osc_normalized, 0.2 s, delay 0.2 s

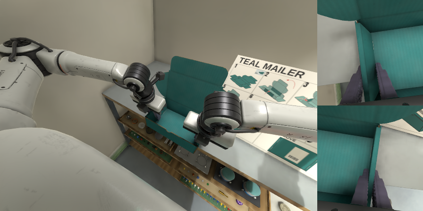R 393 -11 823, 29 -3 -96, -9 -100 0, 9. L 415 205 823, 29 -3 -96, -9 -100 0, 26. Base. Head 28 46. Camera 141 38 1226, 61 33 -72, 48 -88 0

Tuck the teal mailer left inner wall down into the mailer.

[0.000, 0.000, 0.000, 0.000, 0.000, 0.000, 1.00, 0.002, 0.013, 0.006, 0.000, 0.000, 0.000, 1.00, 0.000, 0.000, 0.000, 0.000, 0.000]
